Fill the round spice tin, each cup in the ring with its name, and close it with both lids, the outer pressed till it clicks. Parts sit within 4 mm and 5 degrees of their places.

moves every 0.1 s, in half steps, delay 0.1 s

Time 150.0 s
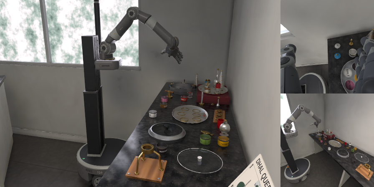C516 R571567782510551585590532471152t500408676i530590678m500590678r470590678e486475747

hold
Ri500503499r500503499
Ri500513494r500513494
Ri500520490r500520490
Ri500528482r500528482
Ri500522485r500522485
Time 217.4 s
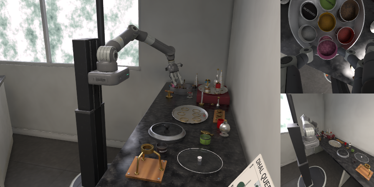C516 R576626760518598501523496403048t500463676i530608670m500535678r470606671e482514726

R499538498i500507495m500496499r500509493
R499526498i500506496r500509494
R500514500i500506495r500506495
R500508500i500505496r500506495
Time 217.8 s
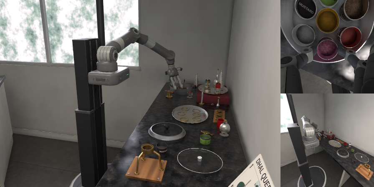C516 R576633760518598501523496403049t500463676i530614666m500535678r470613667e483518727

hold
Rt500502500i500505496r500499501
Rr500497502
Rr500497502
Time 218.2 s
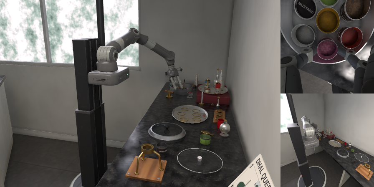C516 R576633760518598501523497403049t500463676i530615665m500535678r470617664e483518727

R499500498m500497500r500500499
R499502498t500501500i500501499m500499500r500502499
R500502500t500499500i500501500m500501500
Rt500498500m500502500
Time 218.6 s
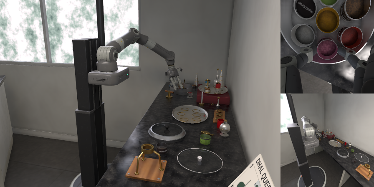C516 R576634760518598501523497403050t500462676i530614666m500536678r470617664e483519727

Rt500496500i500501499m500503500
Rt500496500m500504500
R499498498m500503500
R500486500
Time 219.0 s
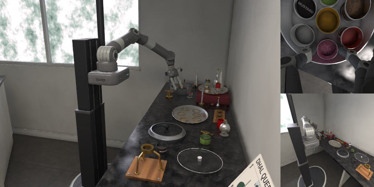C516 R576633760518598501523496403057t500459676i530615665m500540678r470616664e483519727

R500472500i500503498r500503497
R499458498i500505496r500505496
R500448494500502500500i500506495r500506495
R500436468499506498500i500505495r500505495
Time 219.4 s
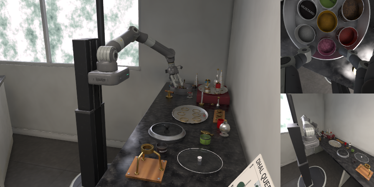C516 R576625760518598501523497403058t500458676i530618663m500540678r470621661e482513726

R502432438500508494500i500505496r500503497e470440487
R502450413499510492500r500503497
R500472396499512492500i500505496
R503490391499512492500i500505496
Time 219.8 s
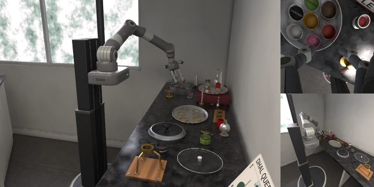C516 R576614742524597499515496401058t500458676i530621660m500540678r470621661e476500722

R505498391499510490500r500505496
R502500389498510488500
R500500390497512486500
R500500390497512486500i500502498r500501499
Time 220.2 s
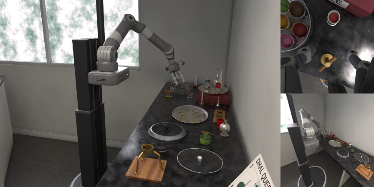C516 R577614717532595497507494400058t500458676i530623659m500540678r470625657e475490716

R503500391498510488500
R503500391498510488500
R502500389496512489500i500503497
R503500391497512491500
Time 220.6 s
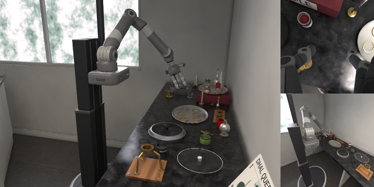C516 R578614693540591492498493400058t500458676i530623659m500540678r470625657e479482706

R503500393497510491500
R503500391497510492500
R501500394498510494500
R501500400498510494500
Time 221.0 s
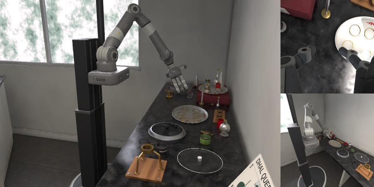C516 R578614672545589488491491401059t500458676i530623659m500540678r470625657e486476694

R503500404497510497500
R504500401497510499500
R505500397497512499500
R503500391497512499500
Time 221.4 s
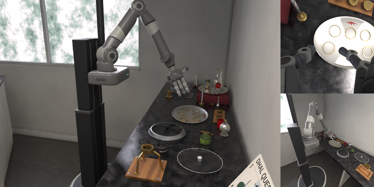C516 R579614646546587482481490402059t500458676i530623659m500540678r470625657e496470671

R503500391498512501500
R505500391499512503500
R505500392499512503500
R503500393499512504500
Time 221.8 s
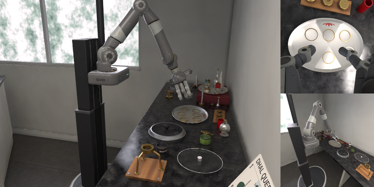C516 R579614625543587478474488404059t500458676i530622659m500540678r470625657e500469660

R505498391499512504500
R505500391499512504500
R505500391499512504500
R505500391499512504500
